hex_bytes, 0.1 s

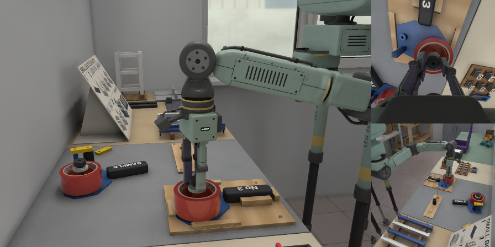R 22 314 625, 0 100 0, 31 0 -95, 33. Base. Camera 406, 0 30 95, 100 1 0

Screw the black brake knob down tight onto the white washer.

8008008008007FF572AD4800800800
